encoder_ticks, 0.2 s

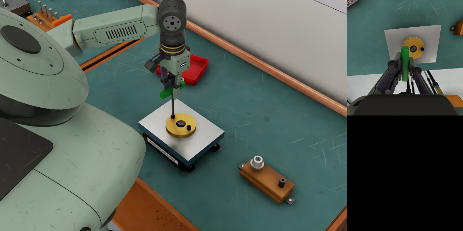R joints -63 107 64 116 62 104 139, 603 5 194, -1 0 -100, -34 -94 0, 14. Torso joints 575. Base. Camera -151 -450 1006, 60 36 -72, 51 -86 -1
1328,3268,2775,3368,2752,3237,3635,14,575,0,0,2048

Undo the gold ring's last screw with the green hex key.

1307,3309,2797,3368,2729,3196,3465,0,575,0,0,2048
